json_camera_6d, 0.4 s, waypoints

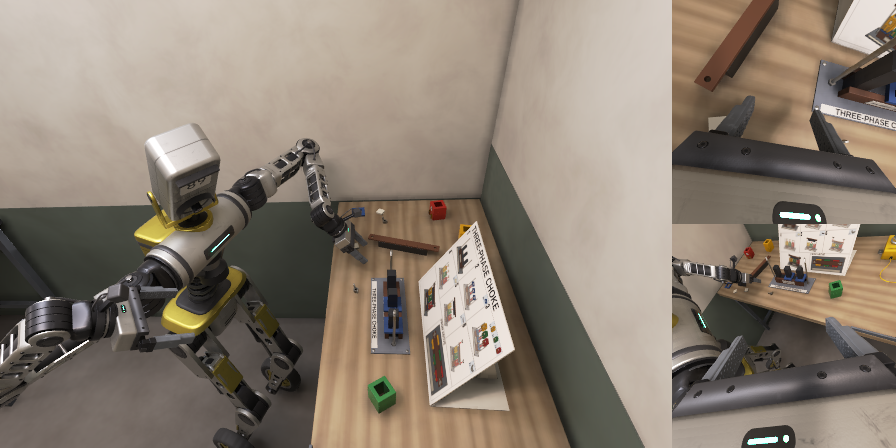R -313 180 762, 70 10 71, 52 60 -61, 110. L 95 95 1329, 67 60 44, -5 63 -77, 78. Base. Camera 988, -8 -77 -63
{"right": {"position": [-0.313, 0.180, 0.762], "rotation": [0.488, -0.792, -0.367, 0.521, 0.602, -0.606], "gripper": 0.110}, "left": {"position": [0.095, 0.095, 1.329], "rotation": [0.743, -0.495, -0.450, -0.050, 0.630, -0.775], "gripper": 0.078}, "base": [0.000, 0.000, 0.000]}

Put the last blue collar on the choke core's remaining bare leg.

{"right": {"position": [-0.313, 0.180, 0.762], "rotation": [0.488, -0.792, -0.366, 0.520, 0.601, -0.606], "gripper": 0.110}, "left": {"position": [0.083, 0.004, 1.446], "rotation": [0.754, -0.498, -0.429, -0.023, 0.632, -0.774], "gripper": 0.078}, "base": [0.000, 0.000, 0.000]}
